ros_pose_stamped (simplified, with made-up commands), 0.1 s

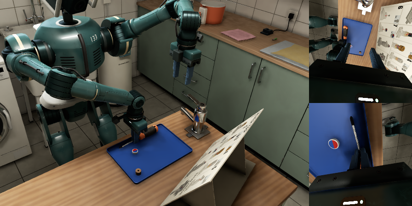R 392 84 17, 1 0 -100, -100 0 -1, 5. L 498 216 334, 0 -2 -100, 100 -1 0, 55. Base. Camera 1101 -419 821, -63 53 -57, 62 78 5
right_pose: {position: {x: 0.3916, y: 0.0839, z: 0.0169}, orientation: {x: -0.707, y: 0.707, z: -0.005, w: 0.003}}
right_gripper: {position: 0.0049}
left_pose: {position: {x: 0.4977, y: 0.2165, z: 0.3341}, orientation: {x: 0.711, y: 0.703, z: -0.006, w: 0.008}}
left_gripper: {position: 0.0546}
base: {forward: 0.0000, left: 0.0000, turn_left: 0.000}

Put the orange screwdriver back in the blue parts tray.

right_pose: {position: {x: 0.3915, y: 0.0835, z: 0.0170}, orientation: {x: -0.707, y: 0.707, z: -0.004, w: 0.004}}
right_gripper: {position: 0.0000}
left_pose: {position: {x: 0.4977, y: 0.2163, z: 0.3344}, orientation: {x: 0.712, y: 0.702, z: -0.006, w: 0.009}}
